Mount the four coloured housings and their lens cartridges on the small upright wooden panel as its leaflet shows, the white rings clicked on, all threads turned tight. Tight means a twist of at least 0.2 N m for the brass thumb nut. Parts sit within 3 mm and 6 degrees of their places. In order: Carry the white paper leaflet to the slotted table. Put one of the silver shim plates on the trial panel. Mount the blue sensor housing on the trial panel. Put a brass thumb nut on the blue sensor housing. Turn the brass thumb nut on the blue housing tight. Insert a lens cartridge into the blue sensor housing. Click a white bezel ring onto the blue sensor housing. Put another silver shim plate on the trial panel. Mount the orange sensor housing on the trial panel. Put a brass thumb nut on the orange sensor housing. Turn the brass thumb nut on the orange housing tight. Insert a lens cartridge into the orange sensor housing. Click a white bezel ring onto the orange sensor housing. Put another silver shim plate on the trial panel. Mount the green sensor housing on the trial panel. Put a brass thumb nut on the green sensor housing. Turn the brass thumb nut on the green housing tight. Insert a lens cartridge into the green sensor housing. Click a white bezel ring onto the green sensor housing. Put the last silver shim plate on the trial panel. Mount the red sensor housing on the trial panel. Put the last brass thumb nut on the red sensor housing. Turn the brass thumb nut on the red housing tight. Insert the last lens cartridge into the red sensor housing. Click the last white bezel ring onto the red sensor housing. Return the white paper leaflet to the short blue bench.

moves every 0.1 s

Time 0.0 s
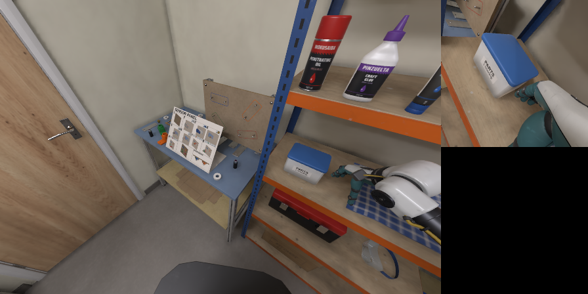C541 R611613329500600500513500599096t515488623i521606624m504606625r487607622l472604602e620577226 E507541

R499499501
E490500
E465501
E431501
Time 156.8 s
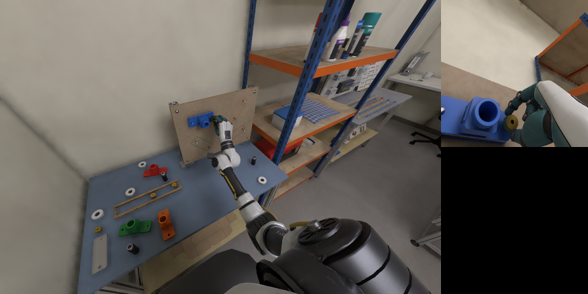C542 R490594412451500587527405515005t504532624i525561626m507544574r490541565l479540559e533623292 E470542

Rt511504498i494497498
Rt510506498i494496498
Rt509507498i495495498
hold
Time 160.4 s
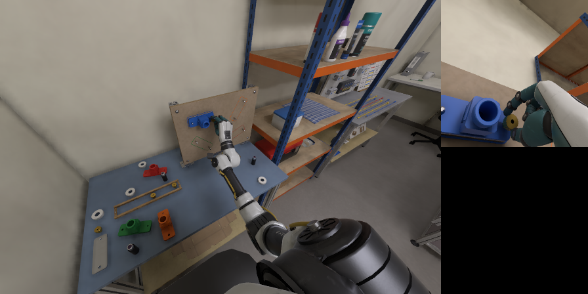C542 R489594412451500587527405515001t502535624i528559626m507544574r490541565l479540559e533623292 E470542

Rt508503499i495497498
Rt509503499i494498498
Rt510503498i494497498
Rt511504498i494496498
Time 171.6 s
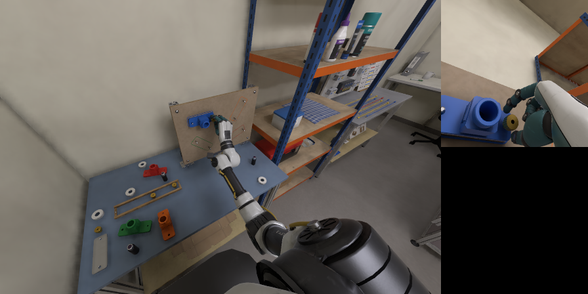C542 R489594413451500587527405515006t499532624i531562626m507544574r490541565l479540559e532623293 E470542

Rt505508499i496492499
Rt507508499i495492498
Rt507504500i497496499
Ri497497499
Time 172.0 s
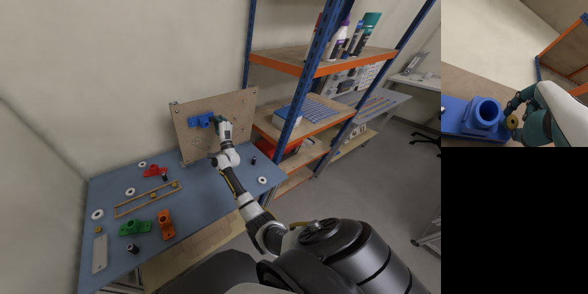C542 R489594413451500587527405515002t502534624i528558625m507544574r490541565l479540559e532623293 E470542

Rt508503500i496497499
Rt509503499i495498498
Rt510503499i494498499
Rt510504498i493497498
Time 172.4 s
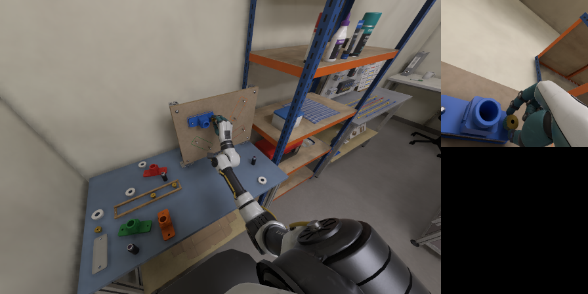C542 R489594413451500587527405515007t507531624i522562626m507544574r490541565l479540559e532623293 E470542

Rt510505498i494496498
Rt509506498i495495498
hold
Rt503499500i498502500
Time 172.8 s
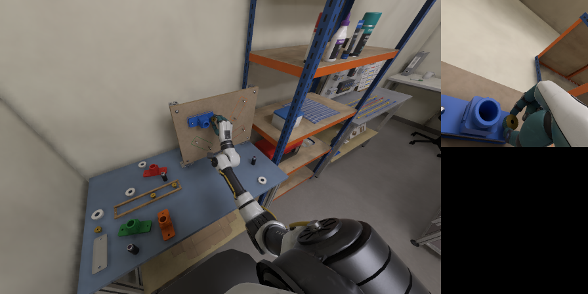C542 R489594413451500587527405515010t514529624i516564625m507544574r490541565l479540559e532623293 E470542

Rt502496500i499505500
Rt501496500i501505500
Rt495498500i505502500
Rt489501500i511498500
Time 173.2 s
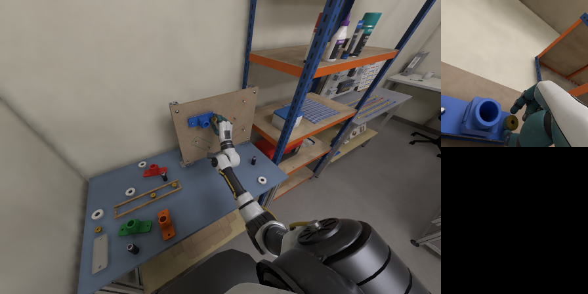C542 R489594413451500587527405515016t512525624i519569625m507544574r490541565l479540559e532623293 E470542

Rt485506500i513494500
Rt489508500i511493500
Rt496508500i504493500
Rt503508499i498492499
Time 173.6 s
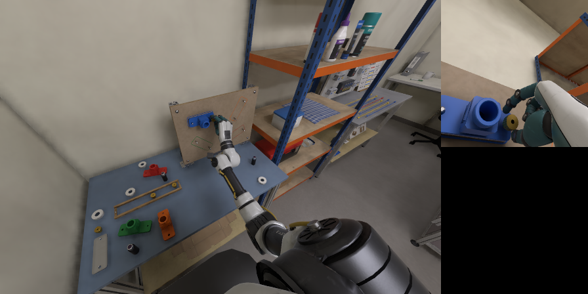C542 R489594413451500587527405515004t500534624i531561626m507544574r490541565l479540559e532623293 E470542

Rt506508499i495492498
Rt507505500i496495499
Ri496497499
Rt507503500i496497499
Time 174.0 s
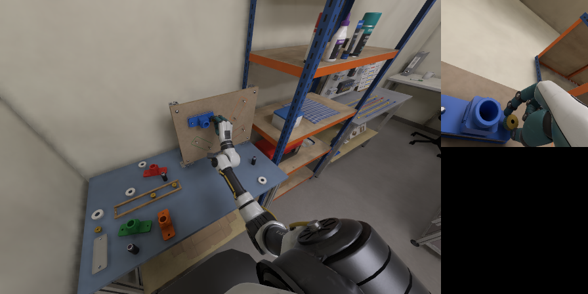C542 R489594413451500587527405515002t502534624i527559625m507544574r490541565l479540559e532623293 E470542

Rt508504499i495497499
Rt509504498i495497498
Rt510504498i494497498
Rt510505498i494496498
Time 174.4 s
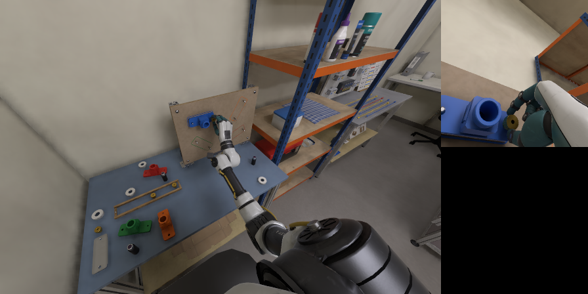C542 R489594413451500587527405515008t508530624i521563626m507544574r490541565l479540559e532623293 E470542

Rt509506498i494495498
Rt508507498
Rt504500500i497501500
Rt502497500i499504500
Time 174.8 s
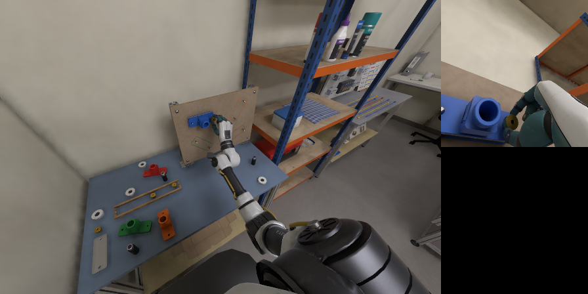C542 R489594413451500587527405515010t514529624i516565625m507544574r490541565l479540559e532623293 E470542

Rt501496500i499505500
Rt497497500i503503500
Rt491500500i509500500
Rt486504500i513496500
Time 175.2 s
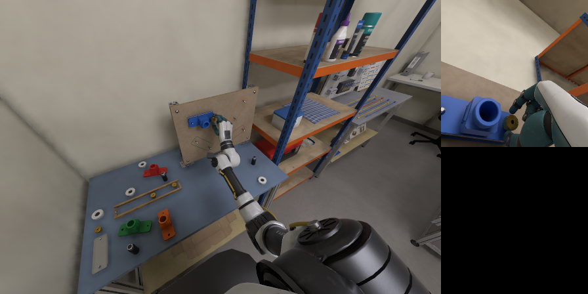C542 R489594413451500587527405515015t509526624i522568626m507544574r490541565l479540559e532623293 E470542

Rt487507500i513494500
Rt493508500i507493500
Rt500508499i500493499
Rt505508499i495492498
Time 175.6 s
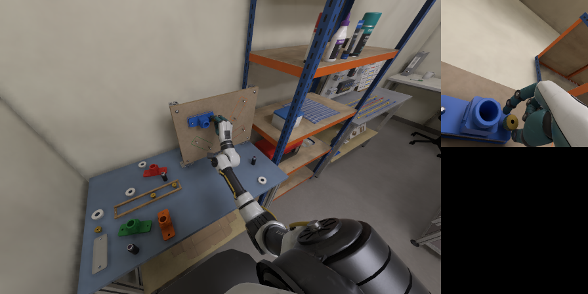C542 R489594413451500587527405515002t500534624i530559625m507544574r490541565l479540559e532623293 E470542

Rt506507499i495492498
Rt507504500i497496499
Ri497497499
Rt508503500i496497499
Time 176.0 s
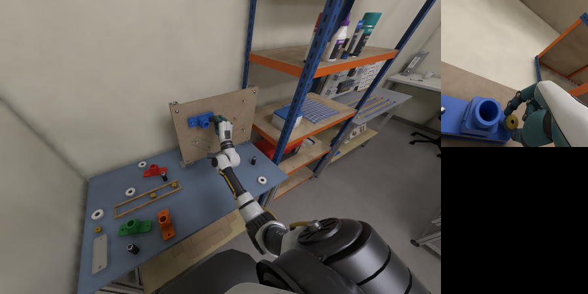C542 R489594413451500587527405515002t502534624i527559625m507544574r490541565l479540559e532623293 E470542

Rt509503499i495498499
Rt510503499i494497499
Rt511504498i494497498
Rt510506498i494496498
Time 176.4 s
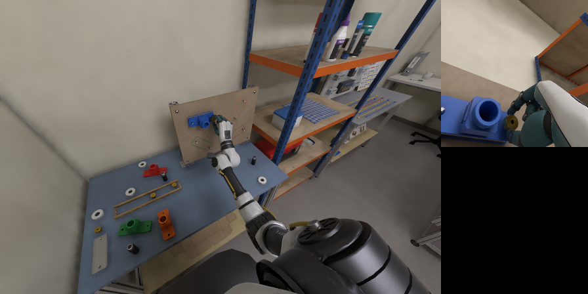C542 R489594413451500587527405515009t509530624i520563626m507544574r490541565l479540559e532623293 E470542

Rt509507498i495495498
hold
Rt503498500i498502500
Rt502495500i499505500
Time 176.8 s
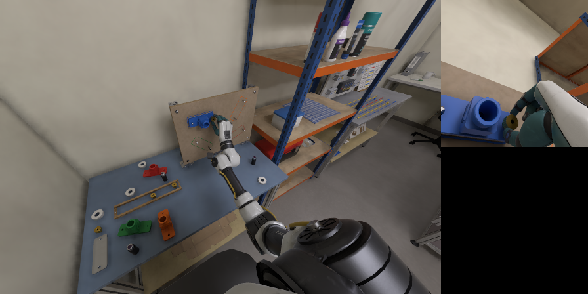C542 R489594413451500587527405515012t515528624i515566625m507544574r490541565l479540559e532623293 E470542

Rt500496500i501505500
Rt494498500i506502500
Rt488503500i512498500
Rt485506500i513494500
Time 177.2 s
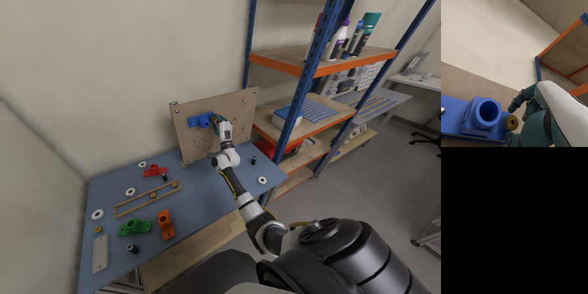C542 R489594413451500587527405515014t506527624i525568626m507544574r490541565l479540559e532623293 E470542

Rt490508500i509493500
Rt497508500i502493500
Rt504509499i497492499
Rt506508499i495492498
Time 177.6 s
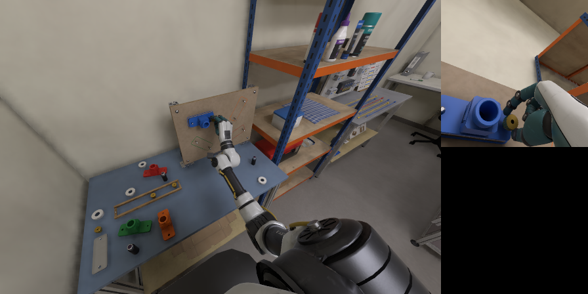C542 R489594413451500587527405515001t501535624i529559625m507544574r490541565l479540559e532623293 E470542

Rt507505500
Rt507504500i497496499
Rt507503499i496497499
Rt508503499i495497499
Rt509503498i494497498
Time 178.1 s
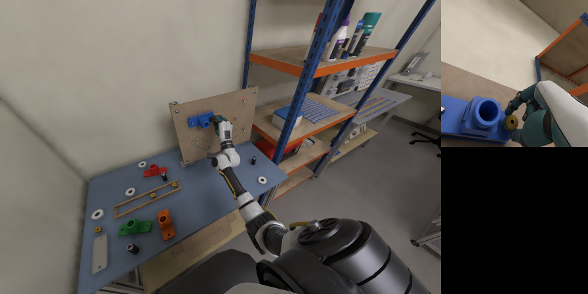C542 R489594413451500587527405515004t504533624i525561626m507544574r490541565l479540559e532623293 E470542

Rt510504499i494497498
Rt510505498i494496498
Rt510506498i495495498
Rt508507498
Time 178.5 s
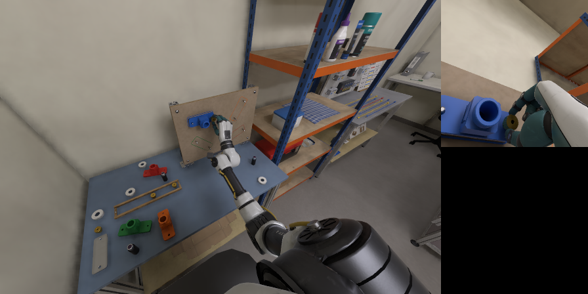C542 R489594413451500587527405515010t512529624i517564626m507544574r490541565l479540559e532623293 E470542

Rt504499500i498501500
Rt502496500i499504500
Rt501496500i500505500
Rt496497500i504503500
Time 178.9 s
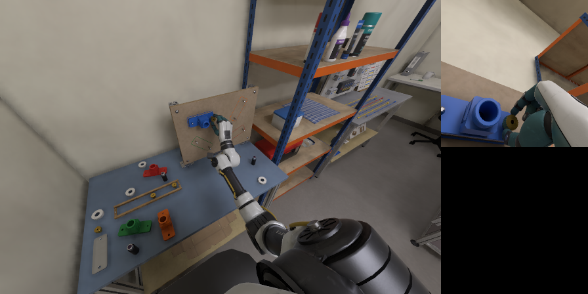C542 R489594413451500587527405515015t515526624i515568625m507544574r490541565l479540559e532623293 E470542

Rt490501500i510499500
Rt485505500i513495500
Rt487507500i511493500
Rt494508500i505493500
